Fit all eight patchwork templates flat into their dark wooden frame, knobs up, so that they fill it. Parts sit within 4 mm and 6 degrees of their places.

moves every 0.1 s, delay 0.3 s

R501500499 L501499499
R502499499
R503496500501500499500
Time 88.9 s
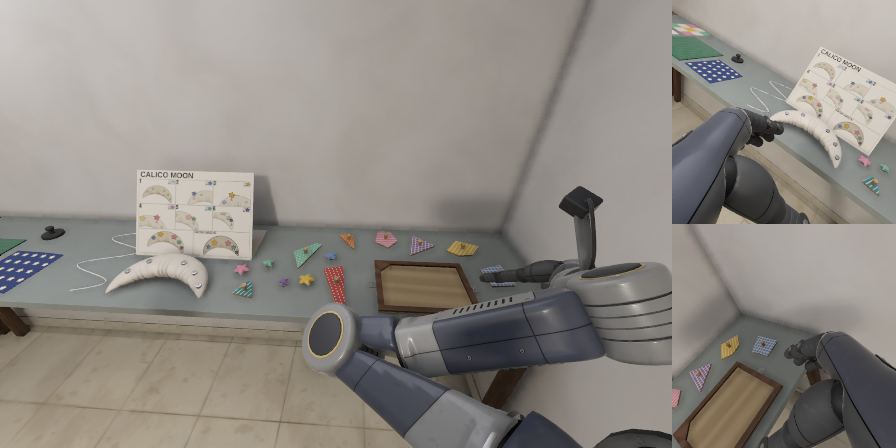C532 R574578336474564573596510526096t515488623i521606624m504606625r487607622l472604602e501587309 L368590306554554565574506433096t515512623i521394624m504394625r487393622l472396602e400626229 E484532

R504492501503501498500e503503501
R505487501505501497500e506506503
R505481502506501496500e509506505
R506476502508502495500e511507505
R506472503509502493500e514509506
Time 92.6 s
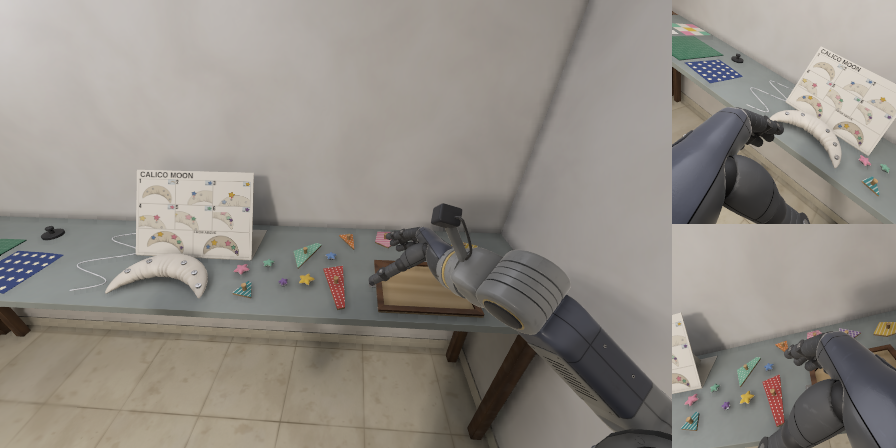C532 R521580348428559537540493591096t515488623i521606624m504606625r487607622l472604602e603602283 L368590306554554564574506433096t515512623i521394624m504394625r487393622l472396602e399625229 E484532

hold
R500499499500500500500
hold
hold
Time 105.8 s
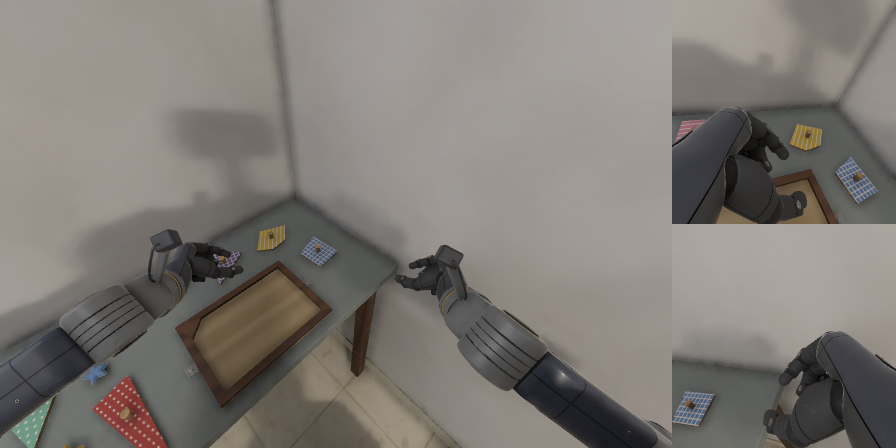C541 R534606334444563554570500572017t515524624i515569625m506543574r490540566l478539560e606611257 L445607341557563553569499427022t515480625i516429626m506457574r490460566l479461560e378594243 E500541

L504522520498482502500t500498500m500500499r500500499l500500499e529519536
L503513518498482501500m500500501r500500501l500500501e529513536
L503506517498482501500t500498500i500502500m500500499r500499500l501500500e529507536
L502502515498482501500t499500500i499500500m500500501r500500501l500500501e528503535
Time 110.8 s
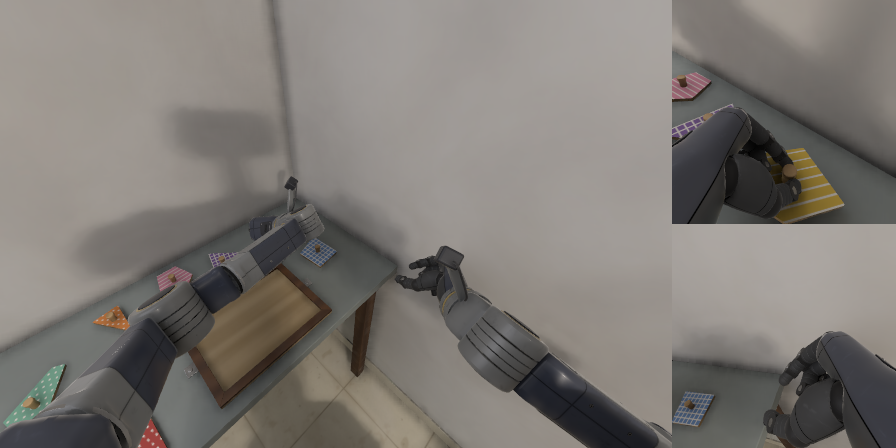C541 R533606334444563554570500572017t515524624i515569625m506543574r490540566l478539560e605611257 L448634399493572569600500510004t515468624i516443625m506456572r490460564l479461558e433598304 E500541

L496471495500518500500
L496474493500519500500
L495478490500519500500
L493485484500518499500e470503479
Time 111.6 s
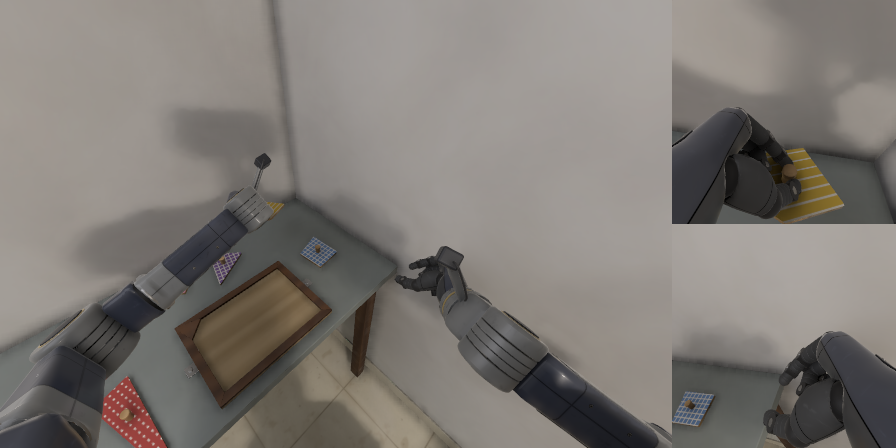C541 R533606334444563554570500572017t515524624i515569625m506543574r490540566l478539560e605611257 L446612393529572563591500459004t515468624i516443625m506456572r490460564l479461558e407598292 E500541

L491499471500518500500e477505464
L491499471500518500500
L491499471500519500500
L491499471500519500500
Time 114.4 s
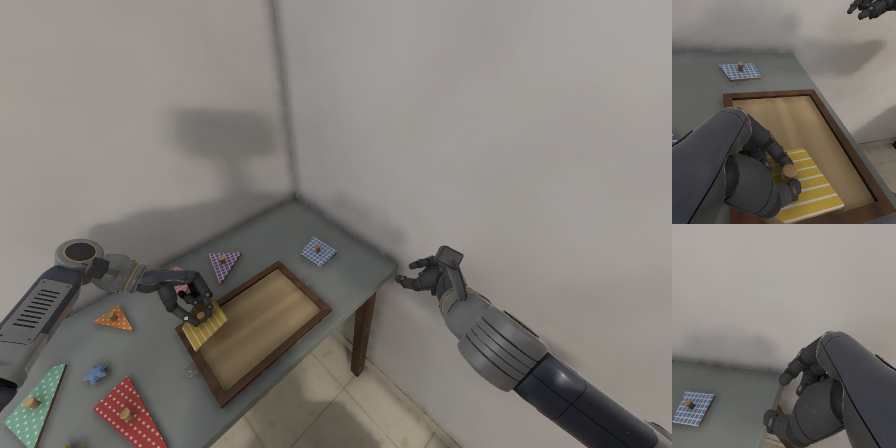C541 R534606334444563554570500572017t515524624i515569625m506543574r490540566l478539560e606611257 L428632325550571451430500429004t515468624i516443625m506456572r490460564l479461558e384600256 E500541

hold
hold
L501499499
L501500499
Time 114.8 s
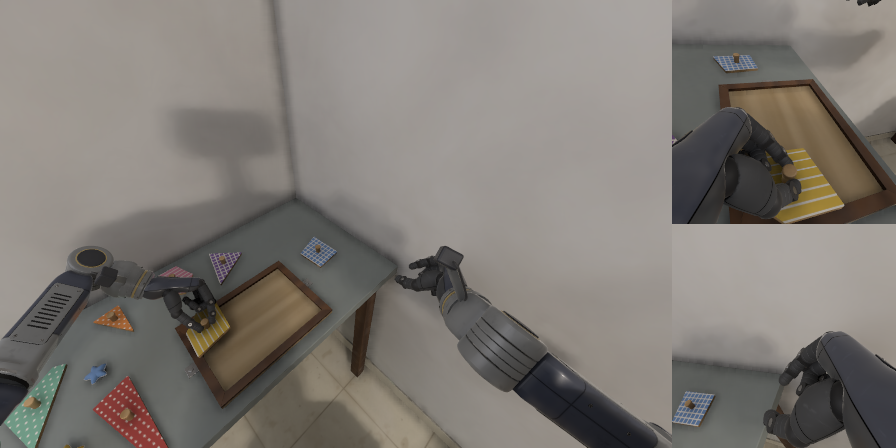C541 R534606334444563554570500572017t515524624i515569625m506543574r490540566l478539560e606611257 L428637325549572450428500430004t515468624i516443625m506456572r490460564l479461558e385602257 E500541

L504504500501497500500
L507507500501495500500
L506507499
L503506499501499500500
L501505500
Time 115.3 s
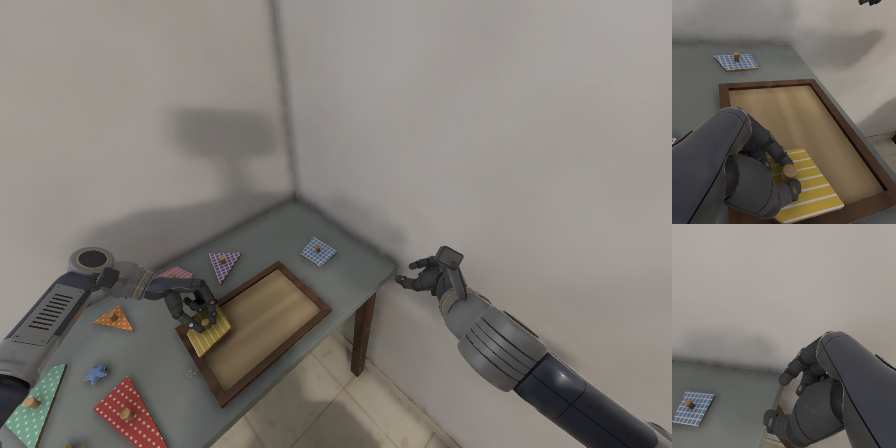C541 R534606334444563554570500572017t515524624i515569625m506543574r490540566l478539560e606611257 L429638325550572451430501429004t515468624i516443625m506456572r490460564l479461558e385603256 E500541

L500505500
L500504499
L500503499
L499501499
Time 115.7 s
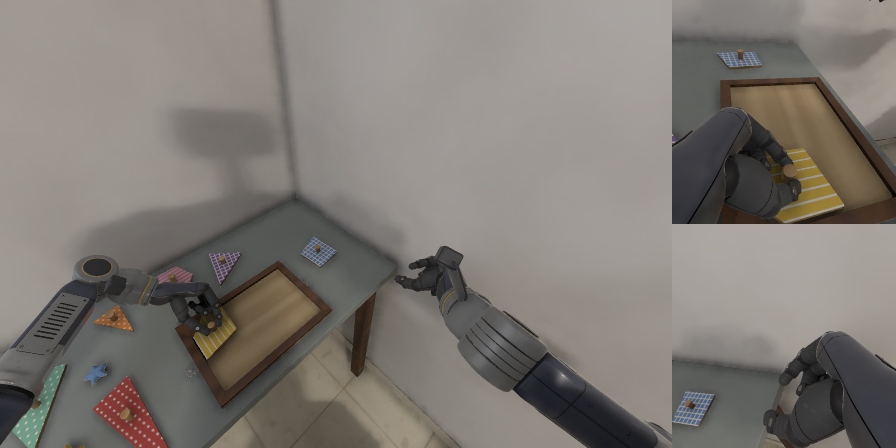C541 R534606334444563554570500572017t515524624i515569625m506543574r490540566l478539560e606611257 L430641325551572454432501427004t515468624i516443625m506456572r490460564l479461558e386605255 E500541

L498500499
L497500499
L497500500
hold
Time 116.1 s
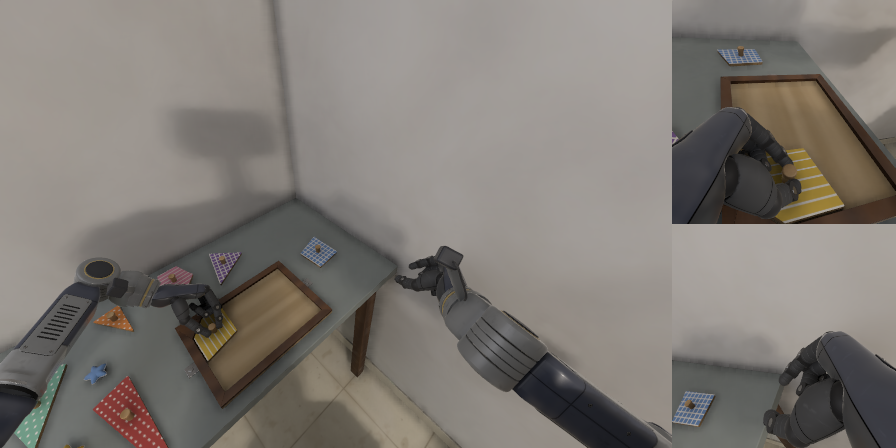C541 R534606334444563554570500572017t515524624i515569625m506543574r490540566l478539560e606611257 L430642325551572453432501427004t515468624i516443625m506456572r490460564l479461558e387606255 E500541

Lt501498500m500500499r500499499l500500499
hold
hold
L500499499t500499500i500501500
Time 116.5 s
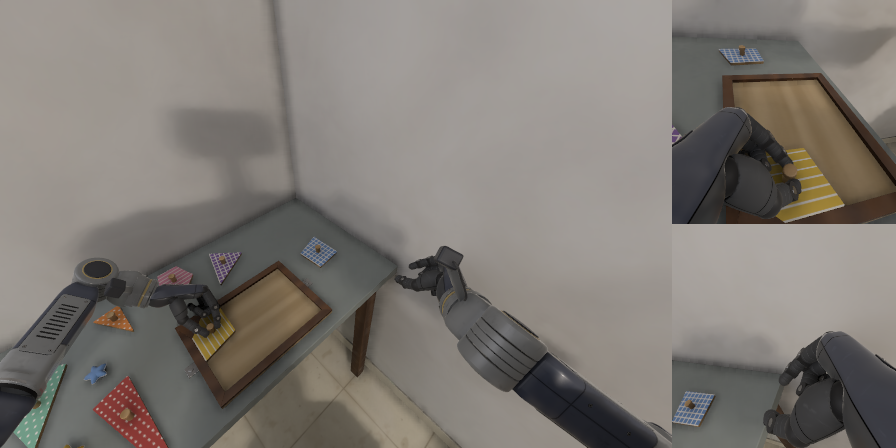C541 R534606334444563554570500572017t515524624i515569625m506543574r490540566l478539560e605611257 L429643325551572454432501427003t515468624i516443625m506456572r490459563l479461557e387605255 E500541

Lt499500500i500501500r500501501l500500501
Lt500502500i500499500m500500501
Lt500503500i500497500
Lt500504500i499496500
Lt500507500i499490500
Lt500504500m500500501r500500501l500500501
Lt500503500
Lm500500501r500500502
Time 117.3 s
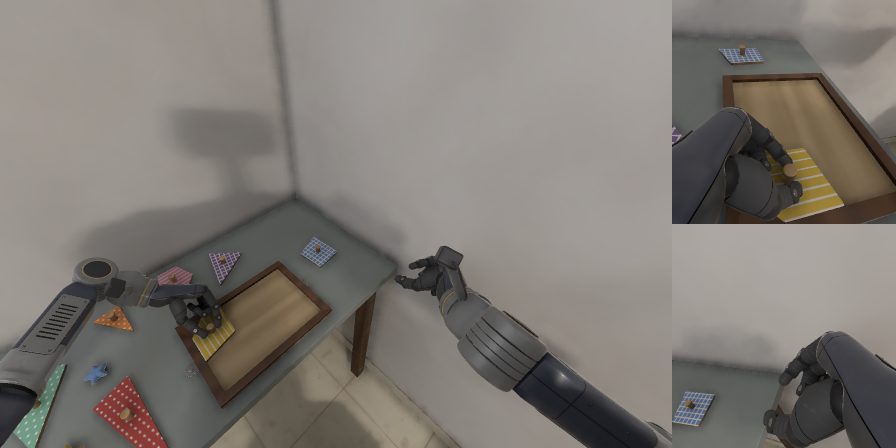C541 R534606334444563554570500572017t515524624i515569625m506543574r490540566l478539560e606611257 L429643325551572454432501427009t515472624i516439626m506456573r490460564l479461558e387605255 E500541

hold
L500499499
L500498499
L500496499
L501494499
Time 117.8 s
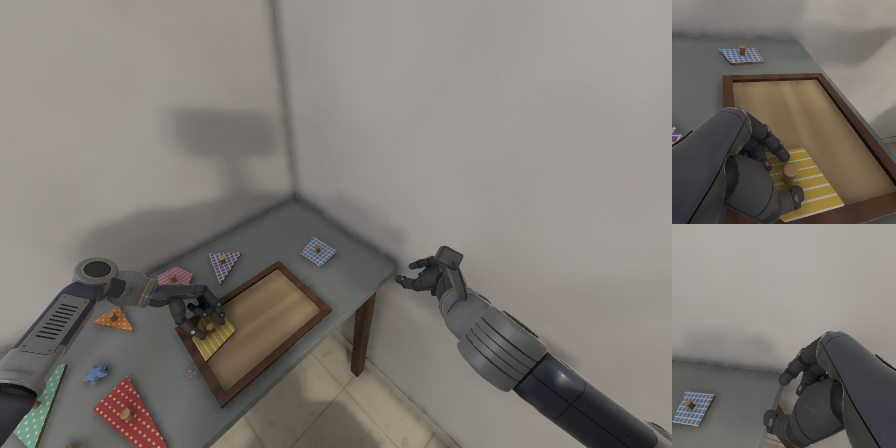C541 R534606334444563554570500572017t515524624i515569625m506543574r490540566l478539560e606611257 L429643325551572454432501427017t515475624i515431625m506456574r490460566l478461559e387605255 E500541

L501489499e495494500
L501481499
L502473500499499500500
L505466501
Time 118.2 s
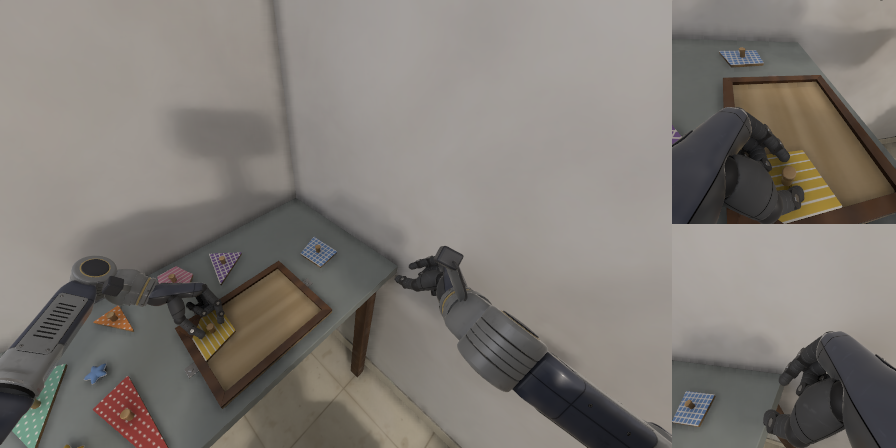C541 R534606334444563554570500572017t515524624i515569625m506543574r490540566l478539560e606611257 L429641325551572454432501427017t515476624i515431625m506456574r490460566l478461559e386605255 E500541

L511461503499498498500e494488505
L518458505498498497500e495487508
L525457507497498498500e496486513
L530457509498497498500e497486516
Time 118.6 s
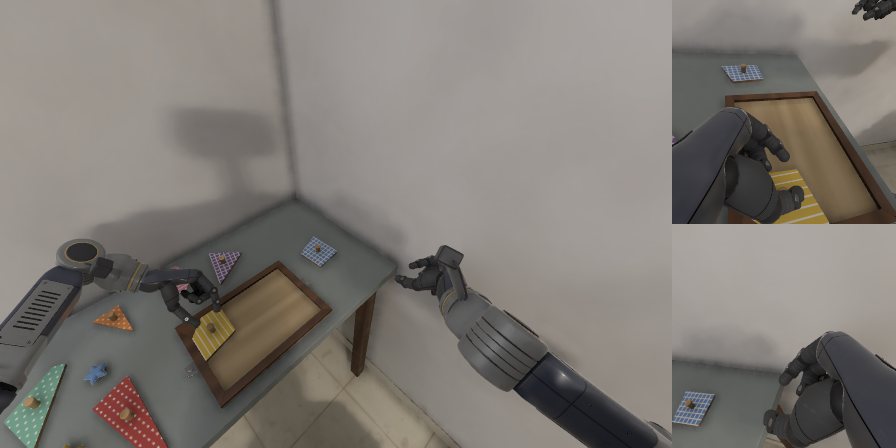C541 R533606334444563554570500572017t515524624i515569625m506543574r490540566l478539560e606611257 L430628326552572454433501426017t515476624i515431625m506456574r490460566l478461559e384601255 E500541

L532458509498497498500e499486518
L532458509498498498500e500484521
L531459509498498498500e501483522
L529461508498497497500e502484520
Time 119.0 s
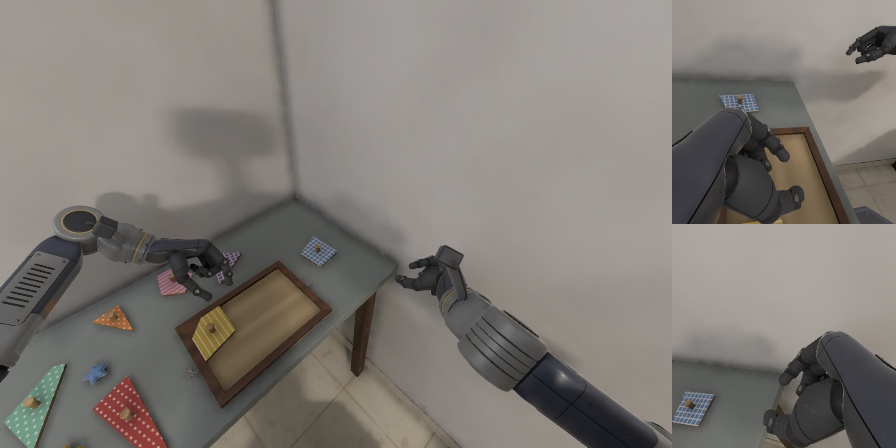C541 R534606334444563554570500572017t515524624i515569625m506543574r490540566l478539560e605611257 L442609330556568453436500423017t515476624i515431625m506456574r490460566l478461559e382595260 E500541

L524468507498497497500
L516478504498497497500
L509488502
hold
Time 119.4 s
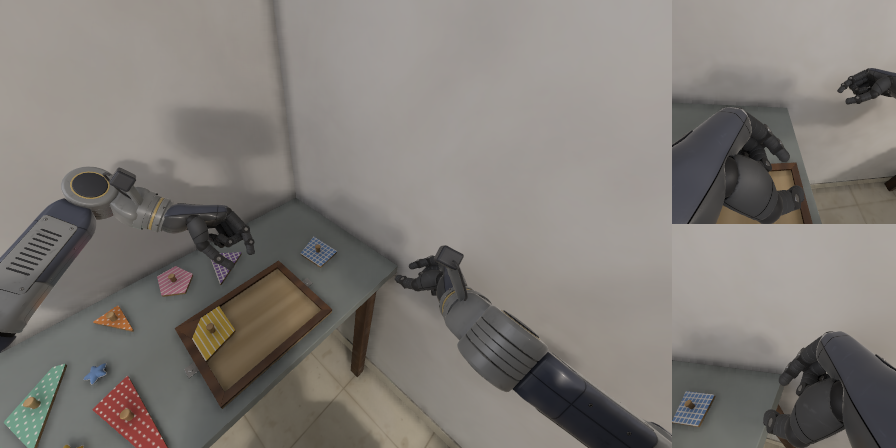C541 R533606334444563554570500572017t515524624i515569625m506543574r490540566l478539560e605611257 L455592334560565453438500421017t515476624i515431625m506456574r490460566l478461559e382587269 E500541

hold
L500499499
hold
B499500503
B497501510
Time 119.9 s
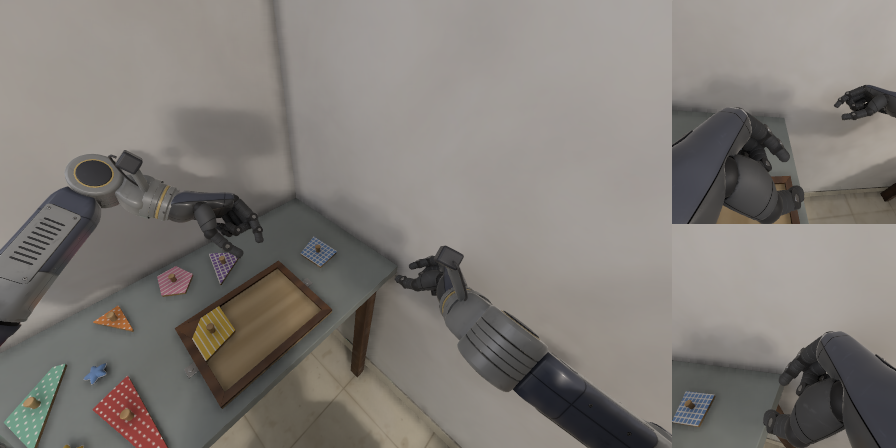C541 R534606334444563554570500572017t515524624i515569625m506543574r490540566l478539560e605611257 L458587335562563453440500420017t515476624i515431625m506456574r490460566l478461559e382585272 E500541

B494502521
B491504533
B488505544
B486505553
B484505561
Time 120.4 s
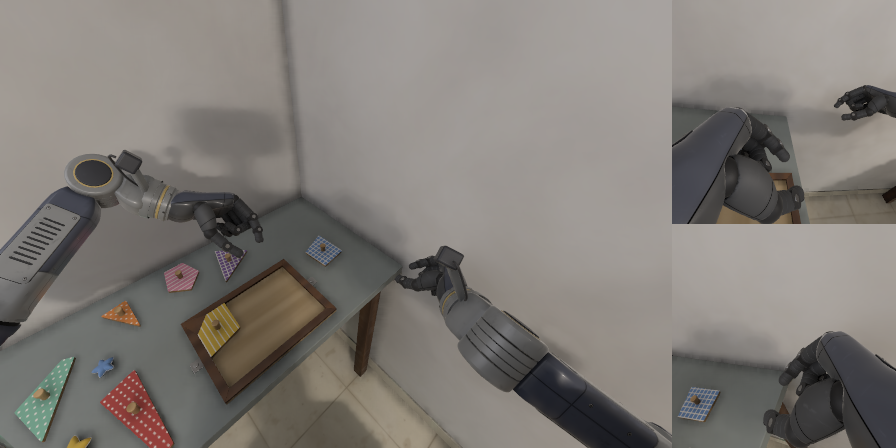C541 R533606334444563554570500572017t515524624i515569625m506543574r490540566l478539560e605611256 L458587335562563453440499420017t515476624i515431625m506456574r490460566l478461559e382585272 E500541

B482506567
B480507572
B479507575
B479507577
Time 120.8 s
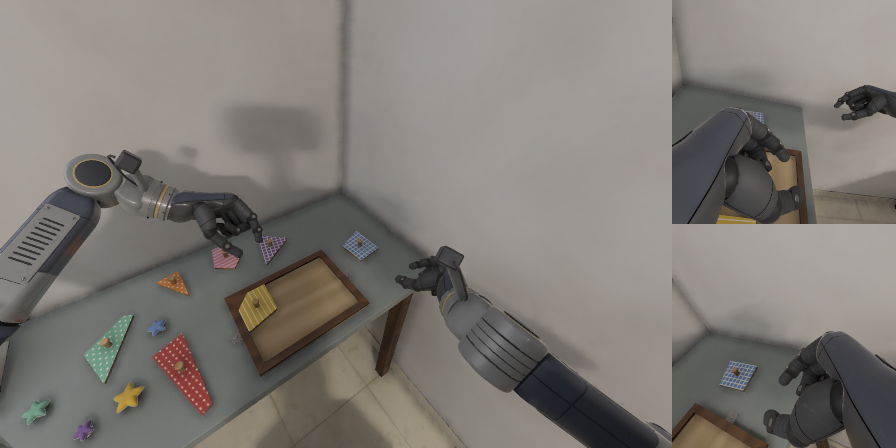C541 R534606334444563554570500572017t515524624i515569625m506543574r490540566l478539560e606611257 L458587335562563453440500420017t515476624i515431625m506456574r490460566l478461559e382585272 E500541

B479507577
B480506574
B481506570
B483506565
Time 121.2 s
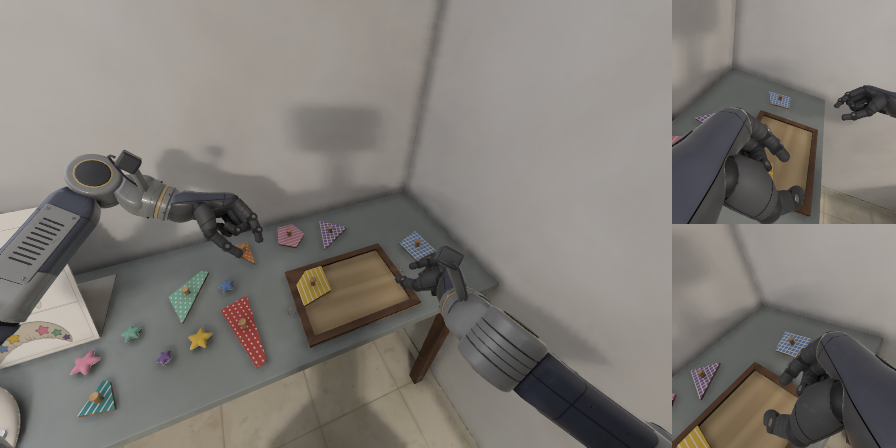C541 R534606334444563554570500572017t515524624i515569625m506543574r490540566l478539560e606611257 L458587335562563453440500420017t515476624i515431625m506456574r490460566l478461559e383585272 E500541

B485505558
B487505549
B489504539
B492503528
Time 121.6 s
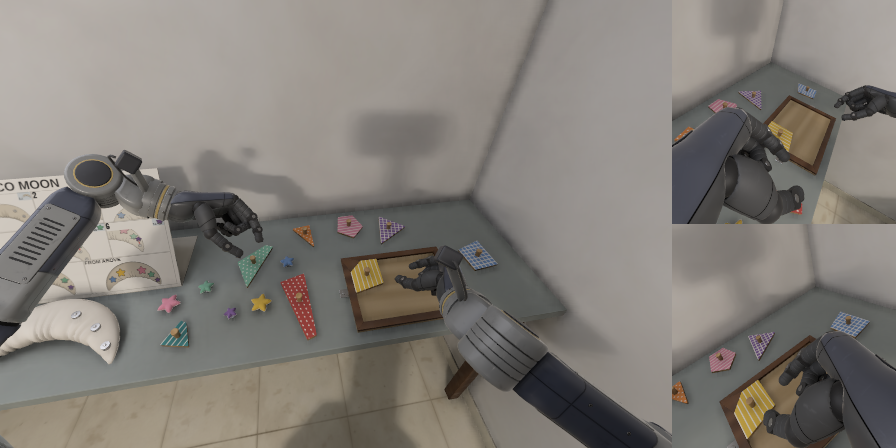C541 R534606334444563554570500572017t515524624i515569625m506543574r490540566l478539560e606611257 L458587335562563453440500420017t515476624i515431625m506456574r490460566l478461559e383585272 E500541

B495502517
B498501507
hold
hold
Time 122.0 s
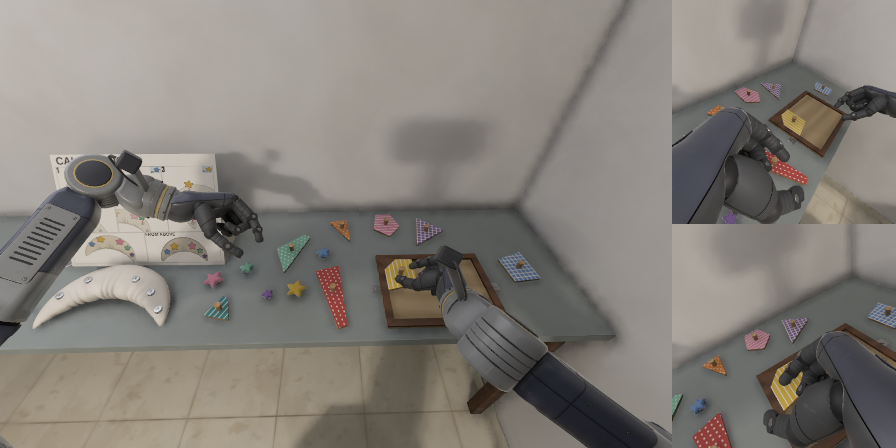C541 R534606334444563554570500572017t515524624i515569625m506543574r490540566l478539560e606611257 L458587335562563454440500420017t515476624i515431625m506456574r490460566l478461559e383585273 E500541

hold
hold
hold
hold
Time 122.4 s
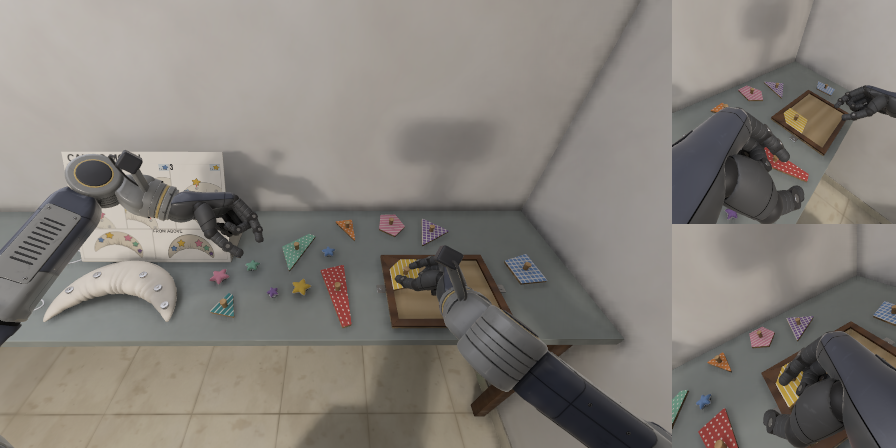C541 R533606334444563554570500572017t515524624i515569625m506543574r490540566l478539560e605611257 L458587335562563453440500420017t515476624i515431625m506456574r490460566l478461559e382585272 E500541

R499500499
R493501499
R484504498
R471507497499501499500e478509531
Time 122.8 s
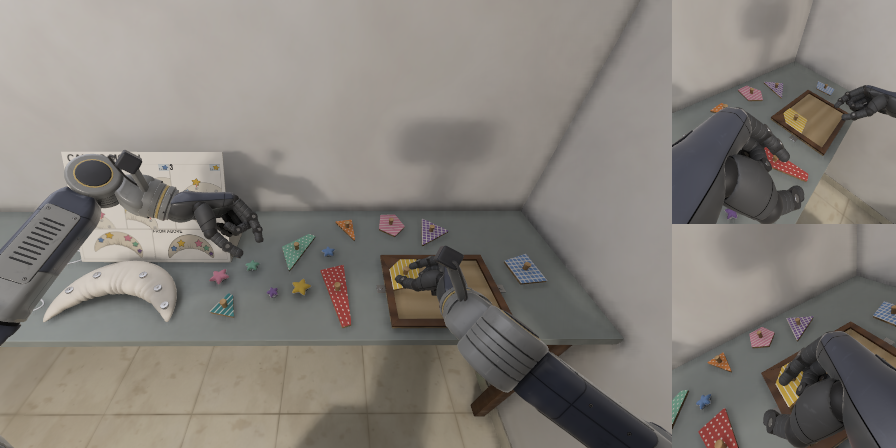C541 R534606334444563554570500572017t515524624i515569625m506543574r490540566l478539560e606611257 L458587335562563453440500420017t515476624i515431625m506456574r490460566l478461559e382585272 E500541

R459509496e467510543
R452511496499501498500e458511544
R450512495498501498500e452509540
R449512495498501499500e450506535
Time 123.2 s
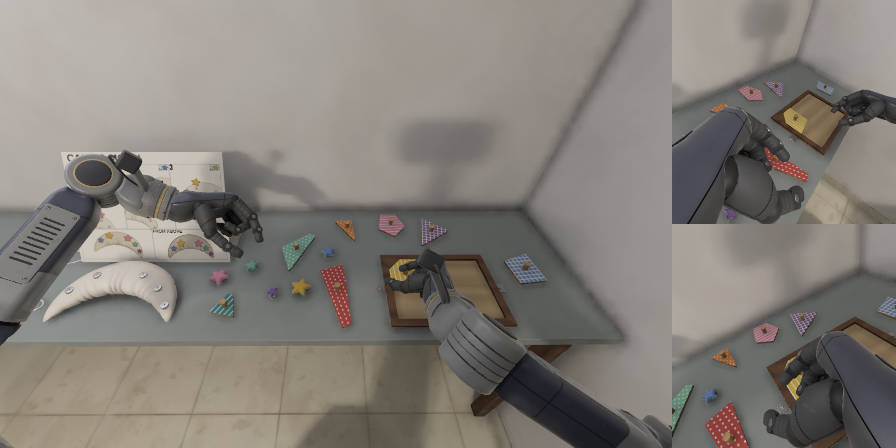C541 R526608334445564554570500571017t515524624i515570625m506543574r490540566l478539560e600613264 L458587335562563453440500420017t515476624i515431625m506456574r490460566l478461559e382585272 E500541

R448512495499501499500e449503530
R448512495499501499500e449500526
R449512495499501499500e450497521
R449512494499501498500e450495517
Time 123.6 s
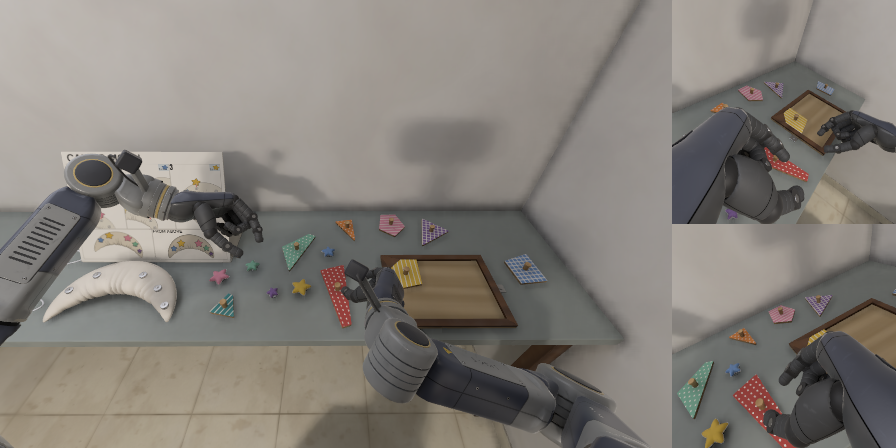C541 R505614332448567553571501570017t515524624i515570625m506543574r490540566l478539560e580617282 L458587335562563453440500420017t515476624i515431625m506456574r490460566l478461559e383585272 E500541

R449511494499501499500e451493512
R449511495499501499500e452492508
R450512495498500499500e453491505
R453511495498500499500e456490502
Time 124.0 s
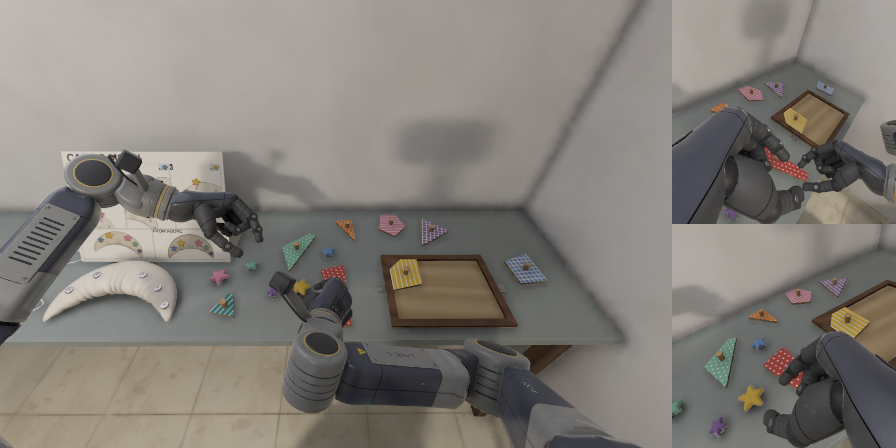C541 R482619330451569553573500568017t515524624i515570625m506543574r490540566l478539560e557616291 L458587335562563453440500420017t515476624i515431625m506456574r490460566l478461559e383585272 E500541

R457510496499500499500e460489499
R468507496
R480504497499500500500
R491501498
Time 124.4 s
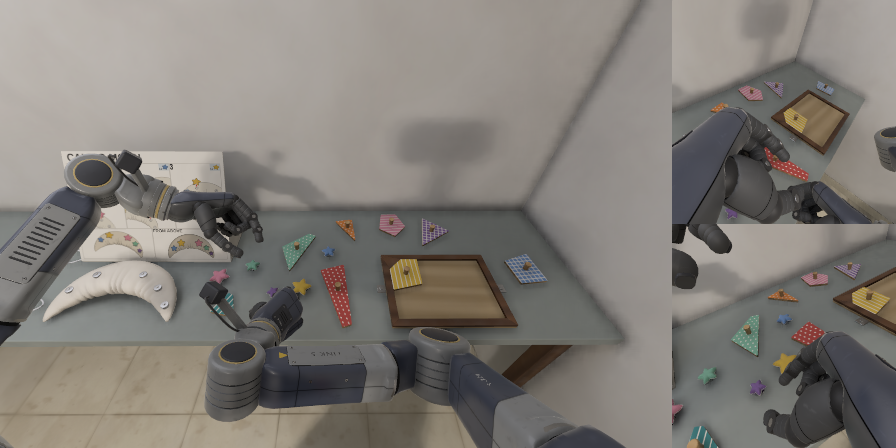C541 R460625329453571552574500567017t515524624i515570625m506543574r490540566l478539560e536612294 L459587335562563453440500420017t515476624i515431625m506456574r490460566l478461559e383585272 E500541

R498500499
hold
hold
R496502502
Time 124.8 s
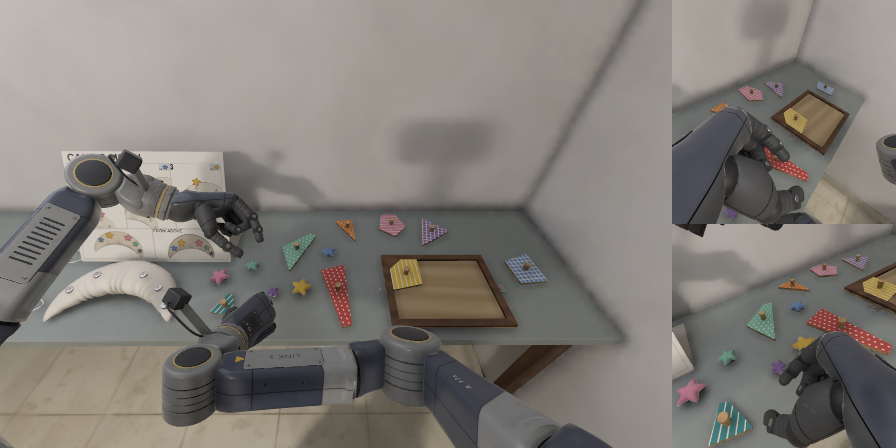C541 R450627328454572552575500566017t515524624i515570625m506543574r490540566l478539560e527609293 L459587335562563453440500420017t515476624i515431625m506456574r490460566l478461559e383585272 E500541

R490505507
R482509513
R476512517
R474513518
